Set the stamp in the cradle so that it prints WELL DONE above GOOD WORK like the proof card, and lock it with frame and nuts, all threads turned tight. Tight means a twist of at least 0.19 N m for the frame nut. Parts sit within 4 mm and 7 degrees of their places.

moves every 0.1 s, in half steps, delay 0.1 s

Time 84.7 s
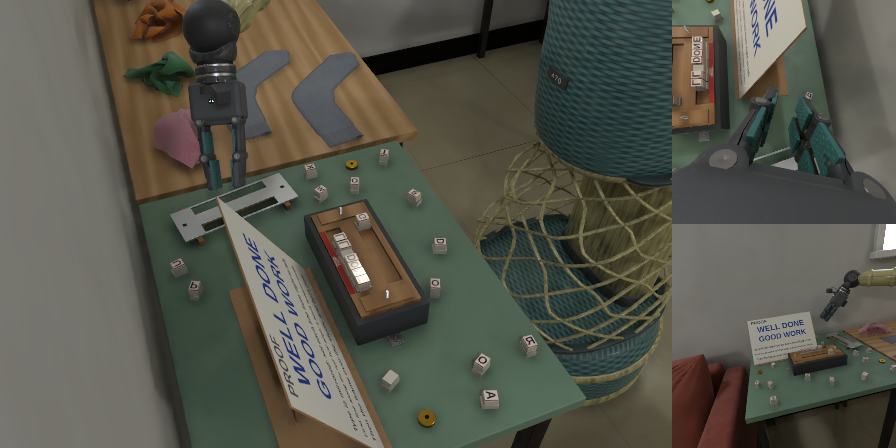C545 R453664442506580440400508501026e489626589

R534574472520494508500
R539574473522494509500
R535564477520496508500e501500455
R526552483516496506500
R515538489510498504500
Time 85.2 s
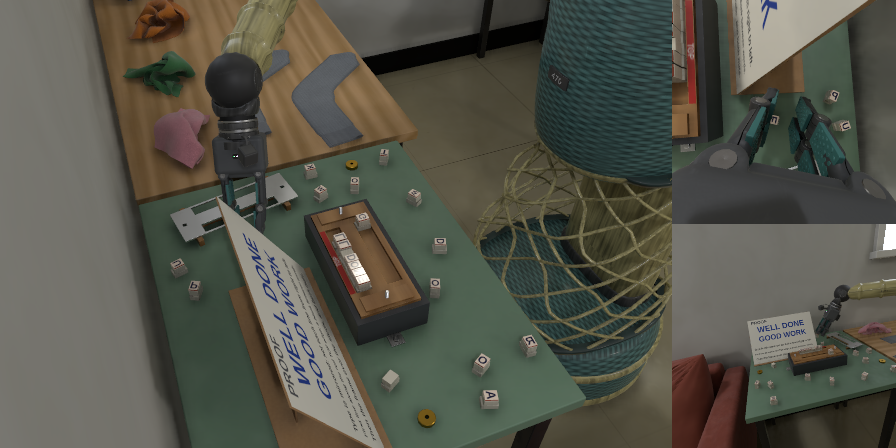C545 R461684435503588453400502497026e489627578

R508522494
R504510498501500501500
hold
R500500500
R500500500
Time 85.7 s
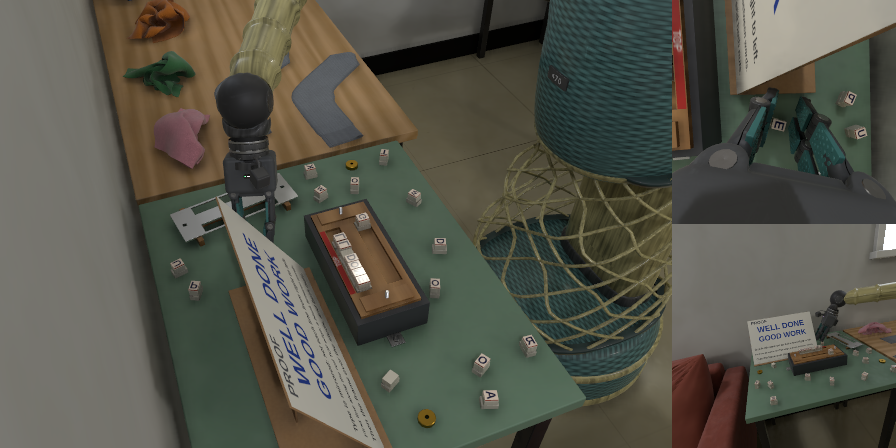C545 R463690434501591458400500496026e489628575

hold
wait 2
R499508501501500499500
R497516503
R496522502501500499500
R499524501
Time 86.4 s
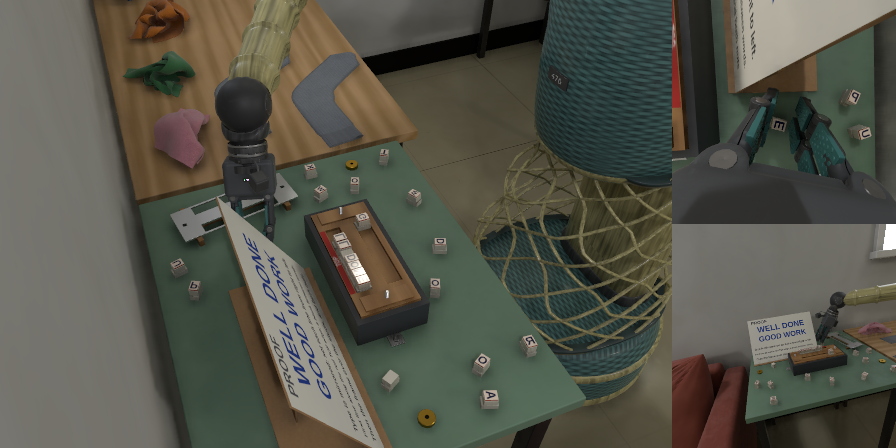C545 R463692434502591458400501496026e489629574

R500518500
R500510500
hold
hold
R500500500500500500474
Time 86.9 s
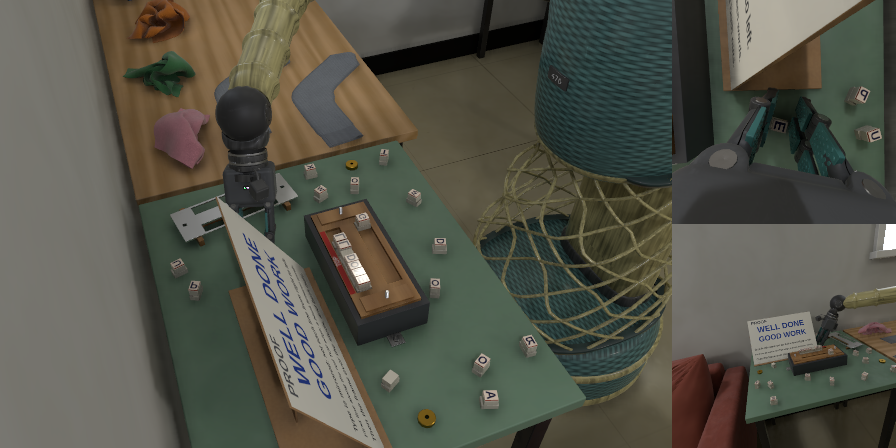C545 R462696434502591458400501496026e489631574

hold
hold
hold
hold
hold
R500484500500498500500
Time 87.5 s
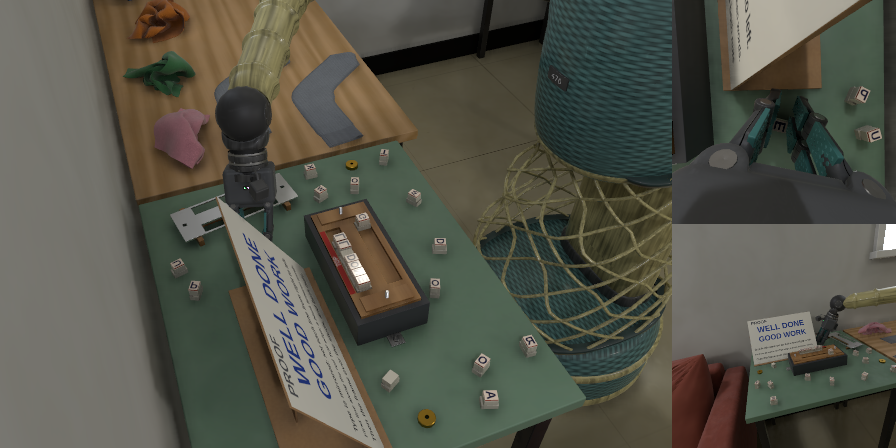C545 R462696434502591458400501496019e489631574

R499466501499492504500
R492442506495480509500
R485426508491466513500
R479420511487454518500
R479422514485448522500
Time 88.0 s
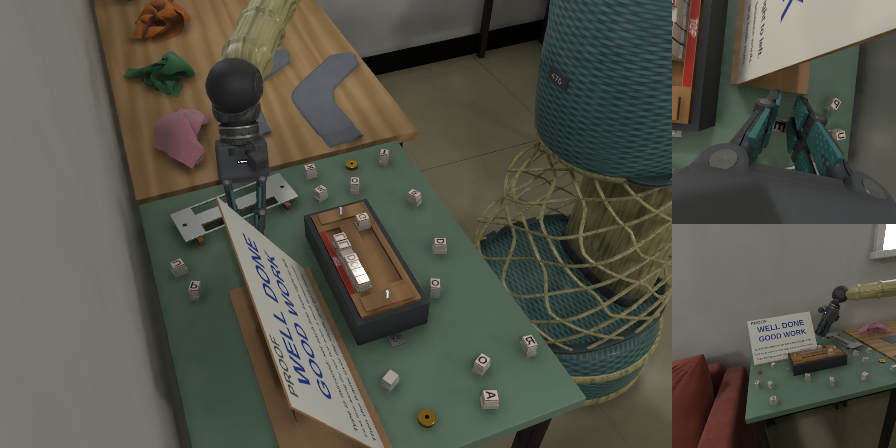C545 R460684435503589455402494481019e489627577

R481428515487456518500
R488438513492470512500
R499446513501494501500
R508452515510518490500
R519456518519544479500
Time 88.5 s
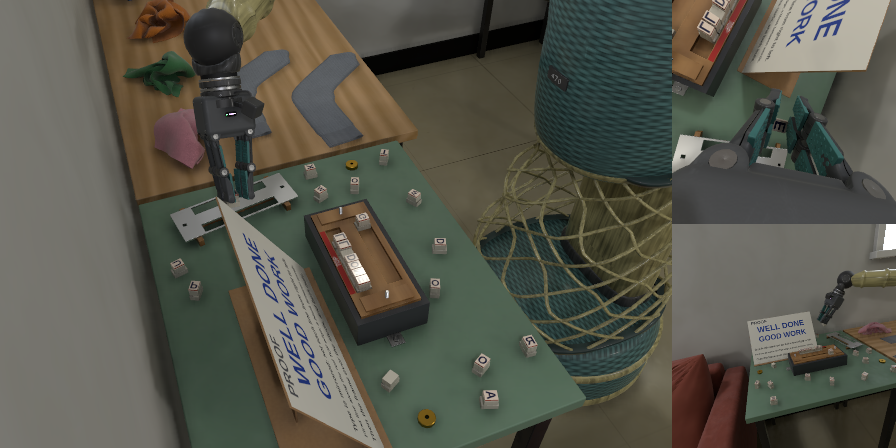C545 R457666439508586450414480453019e489624582

R526466519529564472500e511438485
R532474516530576471500
R533482514530580473500
R533484514529582478500
R532486513528586482500
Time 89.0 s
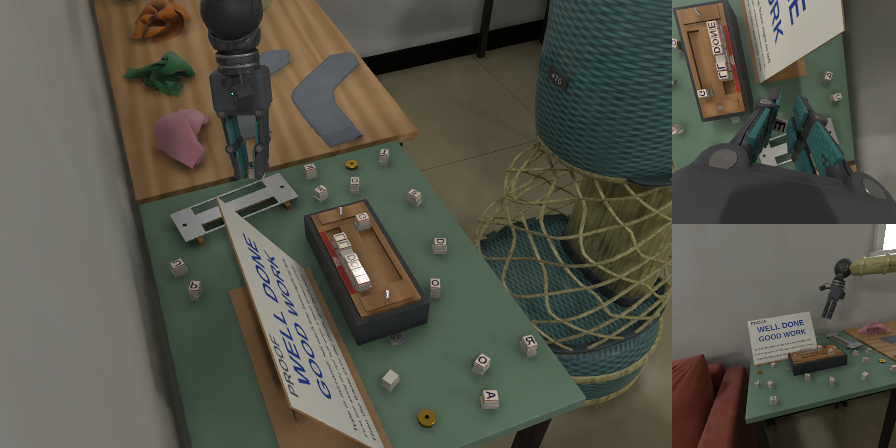C545 R464656444504595469402509518019e492608579

R533490511526588486500
R533492511526588489500
R533492511525588493500
R533492511524590498500
R534494510521590503500e528446458
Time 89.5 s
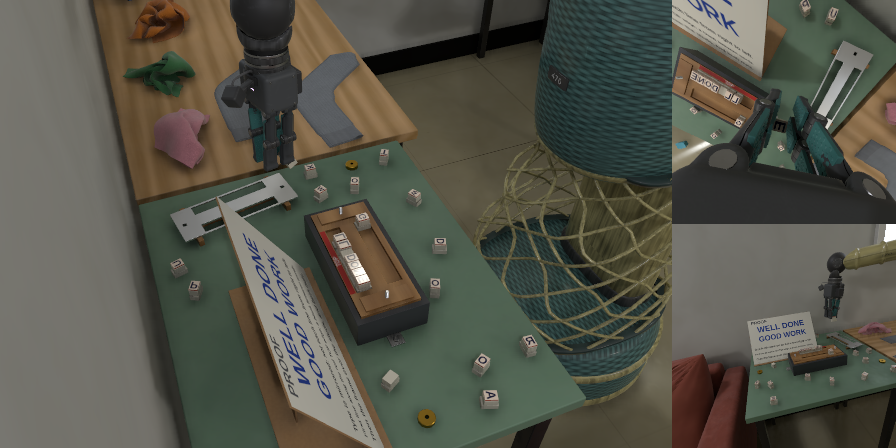C545 R473654448497600493451505587019e498590570

R533496509520590508500
R533498509520590511500
R534498507519590515500
R536500506516588521500
R535504503516588523500
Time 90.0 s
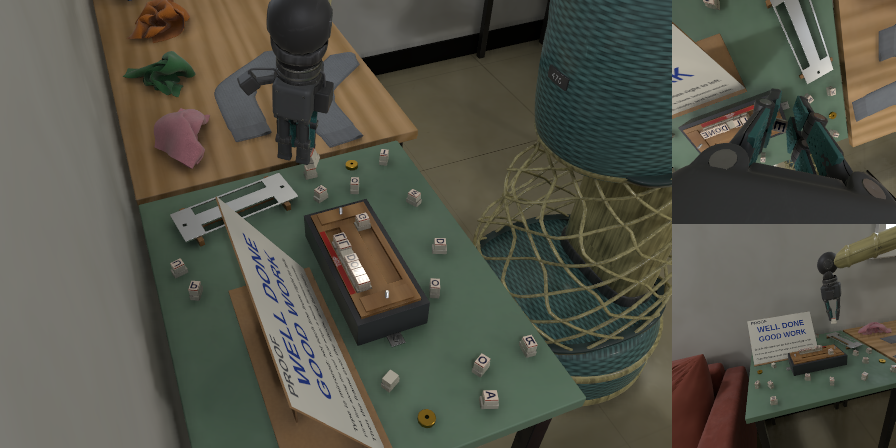C545 R483653450491598517535487593019e508575558

R534508501514584526500
R532510497514578529500
R531516490511566526500
R526526483507552522500e527496441
R520544472505532515500
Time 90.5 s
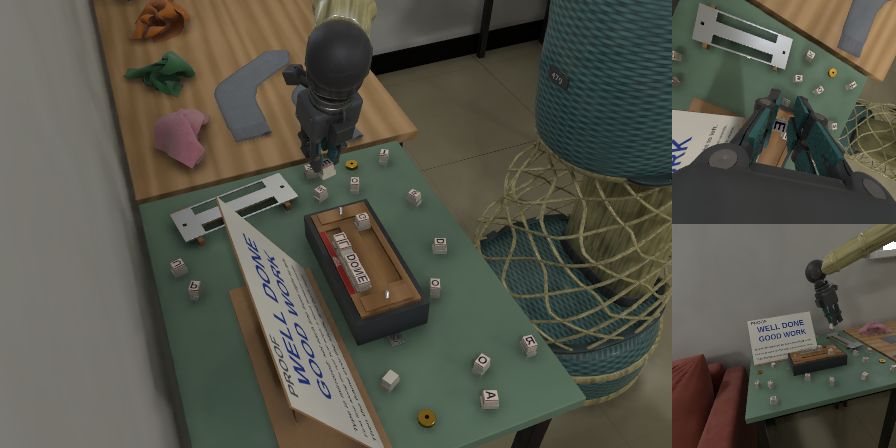C545 R492656449486592537589496545019e520564541

R516558463502514507500
R511566461
R509566470
R504550481
R501530493
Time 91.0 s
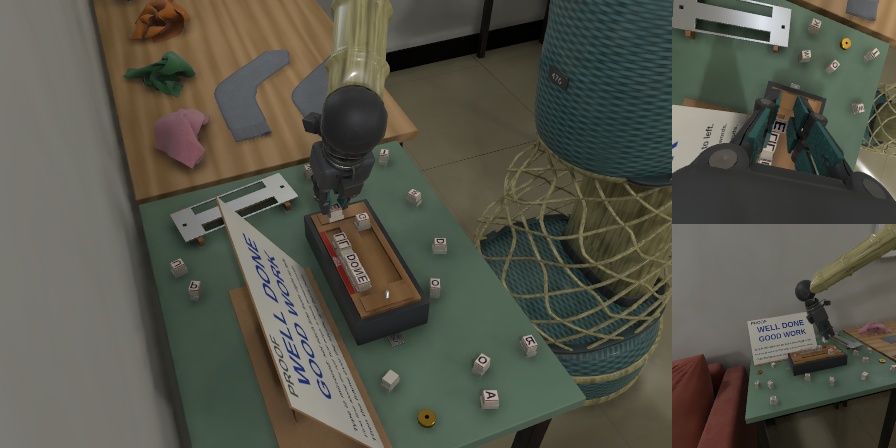C545 R495671441485590540594500535019e522571527

R501514499
hold
R501502499500500500500
hold
hold
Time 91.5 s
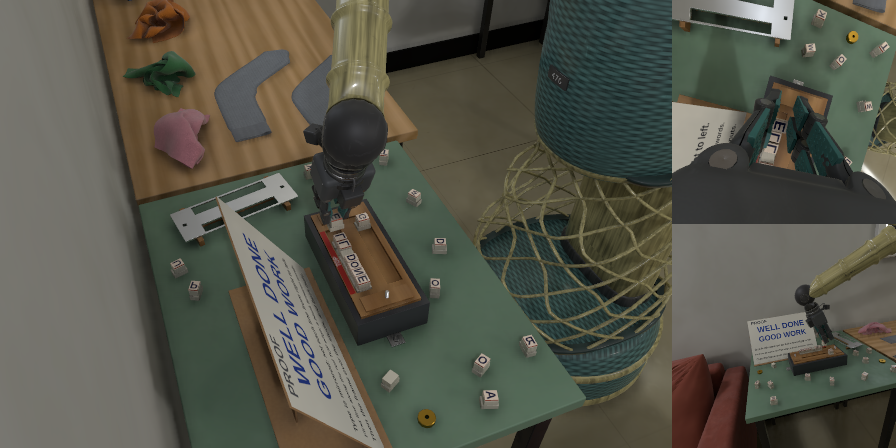C545 R495676440485591540594500535019e521574525

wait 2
R501498499501502501500
R503500497
R503506497
R501514499
R500518500
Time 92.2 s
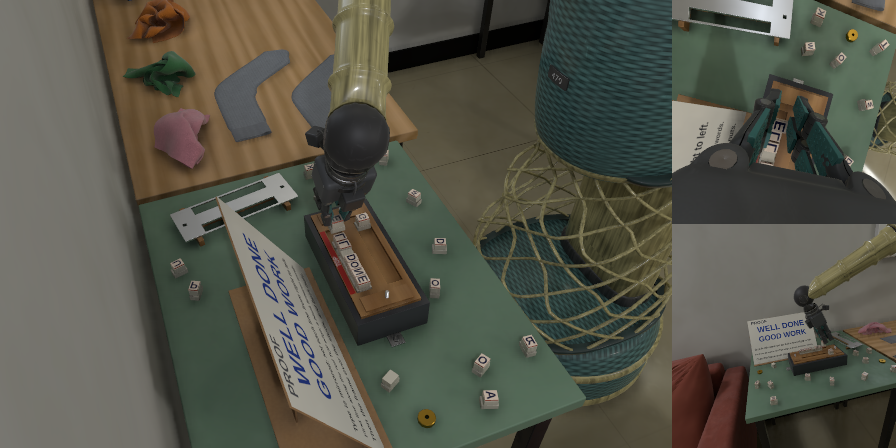C545 R495677439485590540594500534019e522574524

R501520499
R501516499
R501512499
R501508496
R503506494
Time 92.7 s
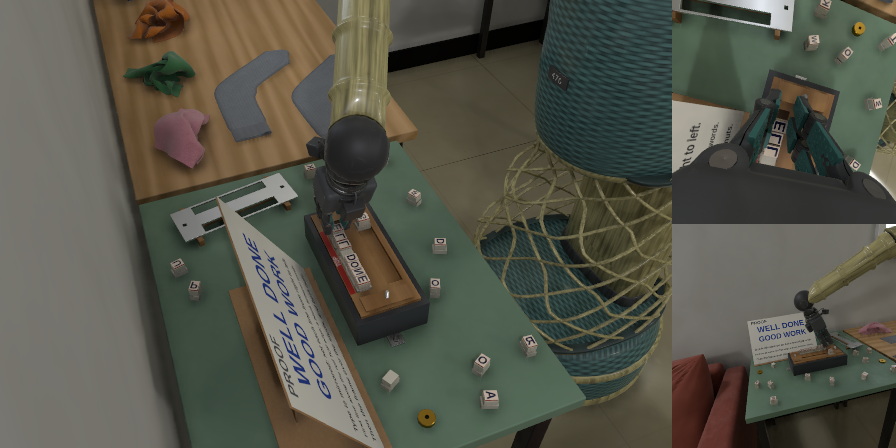C545 R496681439485590540594500534019e521576523

R501506496
R501504499
R500502500
hold
hold
R500500500500500500510
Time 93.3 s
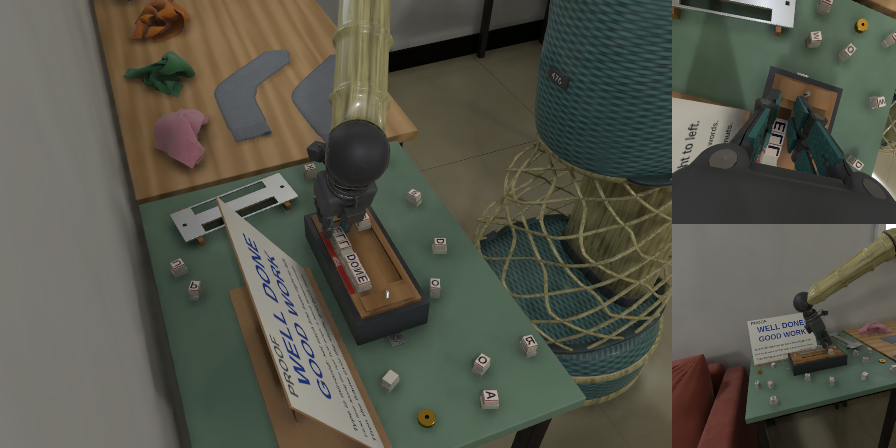C545 R496682438485590540594500534019e521577522

R500500500500500500507
hold
hold
hold
hold
R501488501
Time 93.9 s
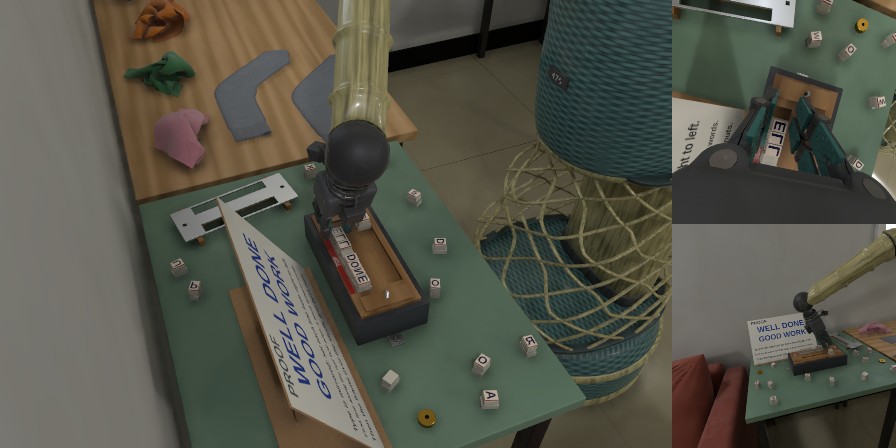C545 R496682438485590540594500534026e521578522

R500474506499500499500
R499466516493496493500
R497466527485492486500
R493478540478488480500
R492490550472486477500
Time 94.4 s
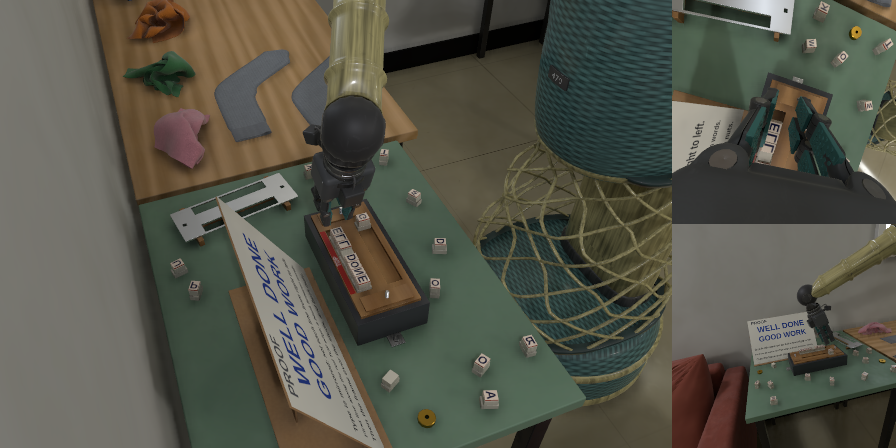C545 R496676441489593535593498537026e519574530

R492500556468484476500
R492506556466482474500
R492512555466482474500
R492516555467484477500e451558635
R492520555465484479500
